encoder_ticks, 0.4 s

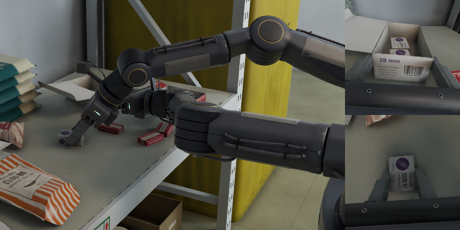R joints -19 81 25 34 -58 43 -156, 751 121 20, 59 23 -78, 37 -93 0, 39. L joints 2 91 55 61 4 -42 101, 770 -106 40, 95 -27 -15, -27 -96 0, 91. Torso joints 123. Camera 38 1147 584, 38 -84 -38, -91 -42 4
1835,2966,2329,2434,1384,2541,273,39,2073,3083,2676,2740,2089,1566,3194,91,123

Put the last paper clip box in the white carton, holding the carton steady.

1824,2929,2330,2428,1395,2584,274,36,2073,3084,2676,2740,2088,1566,3195,89,123
